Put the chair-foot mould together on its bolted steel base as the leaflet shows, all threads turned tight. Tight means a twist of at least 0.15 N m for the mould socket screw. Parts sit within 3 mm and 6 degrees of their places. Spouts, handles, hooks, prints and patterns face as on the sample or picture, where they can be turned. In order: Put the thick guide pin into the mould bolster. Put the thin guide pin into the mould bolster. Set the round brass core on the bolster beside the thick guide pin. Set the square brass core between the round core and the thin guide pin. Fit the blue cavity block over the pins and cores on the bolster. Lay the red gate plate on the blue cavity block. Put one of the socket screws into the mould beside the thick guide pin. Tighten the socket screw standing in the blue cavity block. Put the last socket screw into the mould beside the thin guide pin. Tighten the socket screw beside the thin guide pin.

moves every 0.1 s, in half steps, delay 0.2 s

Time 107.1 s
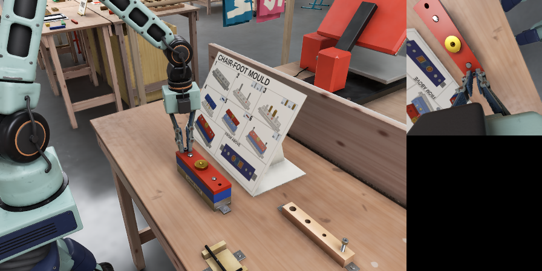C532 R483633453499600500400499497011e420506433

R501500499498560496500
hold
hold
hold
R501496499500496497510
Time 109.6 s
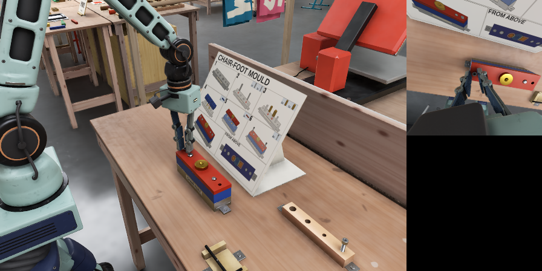C532 R482632453500600500593499464019e429502418

R500502500499398501500
R500500500499396501500e507500493
R500500500500396500500
R499500501500398500500
R500500500499398501500
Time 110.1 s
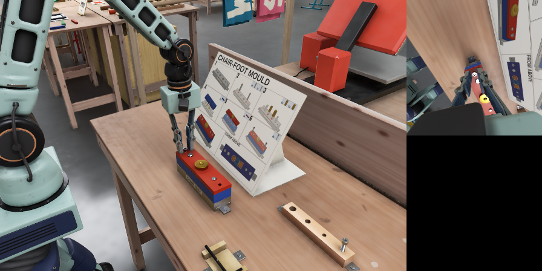C532 R483632452501600500587500550019e431502415

R500500500499398501500
R500500500500396500500
R500500500501396501500
R500500500500404500500
R500500500500438500500
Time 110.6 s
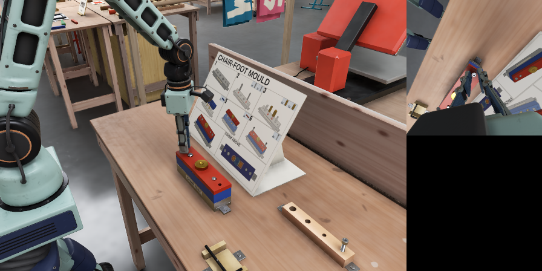C532 R482632452501600500507500600019e434502411

R499500501500482500481
R500500500500538500500
R500500500500580500500
R500500503500598500500
R500500503501600499500
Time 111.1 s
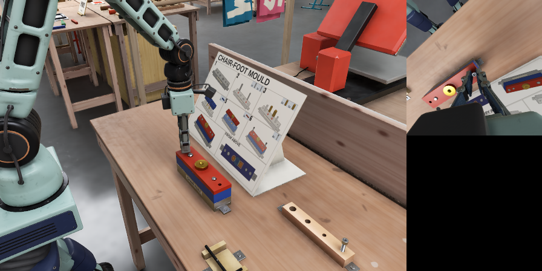C532 R483632452500600499500501600013e435503410

R499500501501602499500
R499500501500600500500
R499500501501602499500
R499500501501600499500
R499500501501598499500
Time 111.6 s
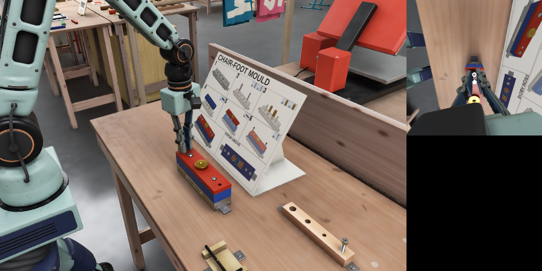C532 R483632452500600499582500558012e432502414

R499500501501600499500
R499500501501600499500
R497500500500600497500
R497500500500602497500
R497500500500600497500e482500519
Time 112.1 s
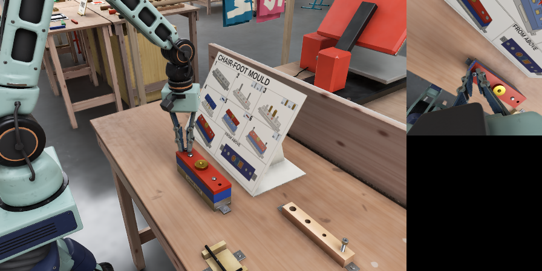C532 R483632452500600500597500477012e430503417

R497500500500600497500
R497500500500600497500
R497500500500598497500
R497500500500598497500
R497500500499600499500
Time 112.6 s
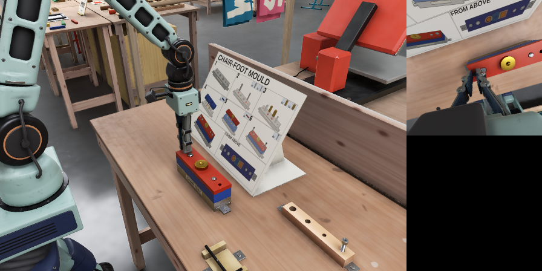C532 R483632452500600500528500404012e426503422

R497500500499598499500
R497500500500592500500
R497500500500580500500
R499500501499568499500
R499500501499554499500
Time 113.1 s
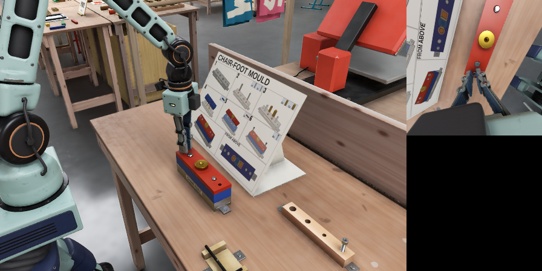C532 R483633452500600500443500418012e424504427

R499500501501530499500
hold
hold
R499500501500514500500
R499500501501530499500
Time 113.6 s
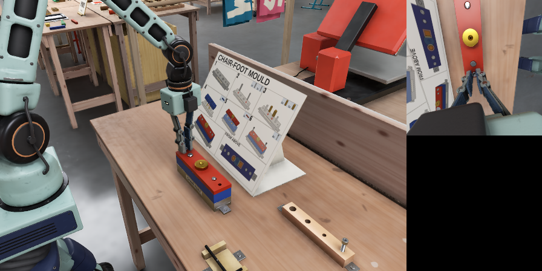C532 R483633452500600500424500435012e423504428

R499500501501538499500
R499500501501538499500
R499498501501538499500
R500498500501538499500
R500498500500536497500
